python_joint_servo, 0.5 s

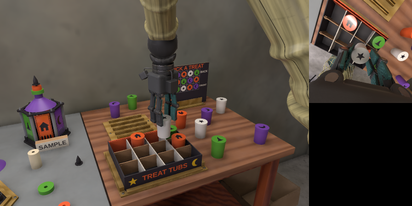R joints 147 -7 -52 127 42 -45 -44, 462 -535 958, -1 -1 -100, -56 -83 1, 46. Torso joints 535. Base. Camera 288 124 1302, 27 -87 -40, -96 -29 -1
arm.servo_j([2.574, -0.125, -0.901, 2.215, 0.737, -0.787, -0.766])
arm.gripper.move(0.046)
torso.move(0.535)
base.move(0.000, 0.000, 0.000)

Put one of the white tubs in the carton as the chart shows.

arm.servo_j([2.646, -0.233, -0.726, 2.327, 0.771, -0.734, -0.705])
arm.gripper.move(0.041)
